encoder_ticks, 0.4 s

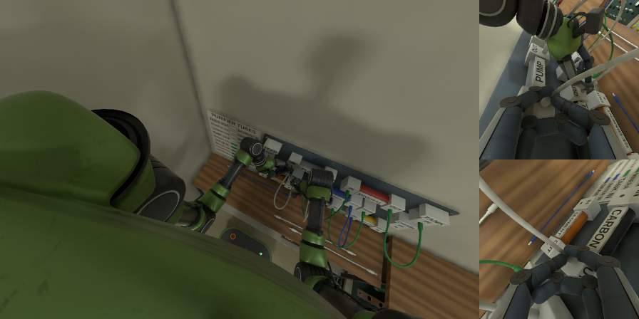R joints -15 0 105 -7 -112 -39, 476 -81 1004, 34 40 -85, 51 68 52, 0, tips 0 3 140, 12 15 146, -12 -20 99. L joints -8 -2 111 33 -103 -35, 479 -6 1107, 38 -84 -38, -48 17 -86, 0, tips 0 -4 138, 12 -16 147, -12 21 98. Torso joints 806. Base. Camera 74 32 1795, 44 24 -87, 49 -87 0
1875,2051,3243,1971,778,1603,0,0,3,140,12,15,146,-12,-20,99,1956,2025,3315,2424,875,1653,0,0,-4,138,12,-16,147,-12,21,98,806,0,0,2048

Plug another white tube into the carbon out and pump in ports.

1861,2013,3292,1970,780,1627,0,0,21,129,12,-9,133,-12,-22,98,1947,1983,3364,2421,885,1669,0,0,-21,127,12,9,133,-12,22,98,806,2,0,2048
